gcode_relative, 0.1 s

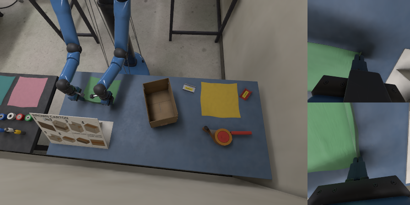R 622 -93 32, 2 4 -100, 100 0 2, 2. L 620 136 30, 3 -4 -100, 100 1 3, 2. Base. Camera 932 583 1067, -33 -11 -94, -17 98 -6

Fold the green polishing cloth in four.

T1 G91 G1 X-4.4 Y-0.1 Z5.4 A0.1 B-1.3 C0.2 S1.1
T2 G91 G1 X-4.6 Y0.0 Z5.8 A0.1 B-1.3 C0.0 S0.0
